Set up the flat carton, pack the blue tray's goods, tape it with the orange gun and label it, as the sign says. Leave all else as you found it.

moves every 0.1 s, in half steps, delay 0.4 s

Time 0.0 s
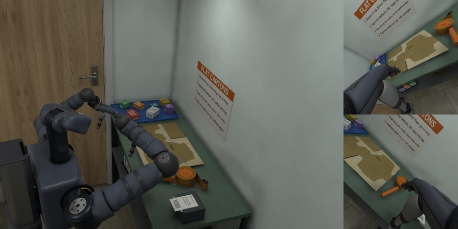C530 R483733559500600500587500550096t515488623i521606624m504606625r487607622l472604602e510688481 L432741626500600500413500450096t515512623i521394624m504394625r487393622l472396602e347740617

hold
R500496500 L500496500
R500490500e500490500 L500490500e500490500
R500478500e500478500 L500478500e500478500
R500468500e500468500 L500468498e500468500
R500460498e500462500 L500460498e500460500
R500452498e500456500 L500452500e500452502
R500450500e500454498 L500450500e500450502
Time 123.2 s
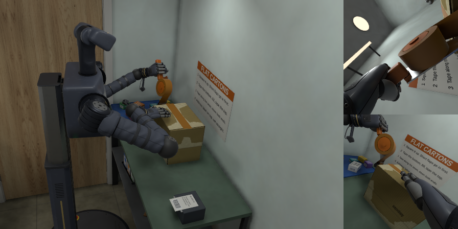C530 R495732626516593533573466559027t556604574i526643597m506649606r482644598l460624584e512702526 L512695721598497519486561578000t513441602i520462577m504467575r494472573l483471574e402729686

R537488462514500518500m500500499 L486516531477474519500
R534492465514500518500m500500499 L483518530479474516500
R533494469515500515500m500500499 L481520526479472516500
R533496471515500515500 L478522525478472514500
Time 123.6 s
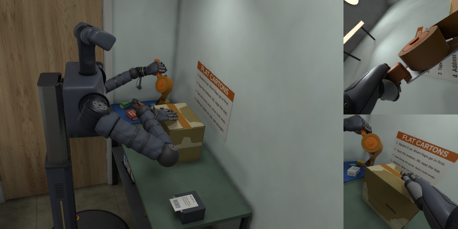C530 R502728617503591540577473557030t556604574i526643597m505654602r482645597l460624584e512699508 L509699730592514535465570563000t513441602i520462577m504466575r494472573l483471574e394726687

R533496471516500517500 L478520521478472514500
R529500472516500517500 L475524519478470514500
R528502474515500515500 L474526515480470512500
R526502477515500515500 L474530511482468512500
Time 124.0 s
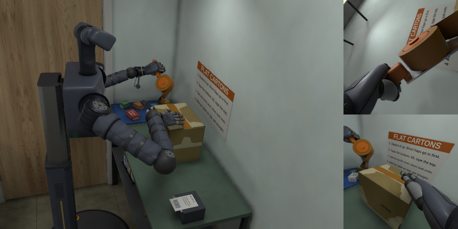C530 R510726610491586550580477555029t556604574i526643597m505653603r482645597l460624584e508695493 L506704738581531549446572543000t514441602i520462577m504466575r494472573l483471574e384719691

R526504479515502515500 L471530508482468512500e485430525
R525506481515502515500 L468534502482468510500e494446520
R523508481515500515500 L465536499482468510500e496462513
R521508482515500515500 L462538495483466509500e495478507
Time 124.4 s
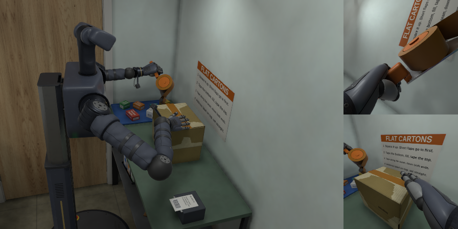C530 R516726605481578559583481553030t556604574i526643597m505653602r482645597l460624584e504694483 L500710742566546559432570520000t513441602i520462577m504467575r494472573l483471574e375704697

R517508484517502515500 L462538491483466507500e500502498
R516510487517502515500 L458542486483466505500e497530486
R514512487515502515500 L455544480484466503500e497536482
R512512489515502515500 L452548473486466503500e496536480
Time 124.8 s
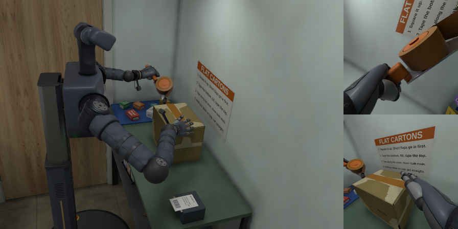C530 R521726601472568568585485550030t556604574i526643597m505653602r482645597l460624584e501692477 L493718743547559566425566495000t513441602i520462577m504467575r494472573l483471574e373693701

R511512492515502515500 L451548469486466501500e498538478
R509514492515502515500 L450550463485464499500e497544474
R507514493515504515500 L447552459485464497500e497550466
R501516496513504516500 L446554451487466494500e491558455
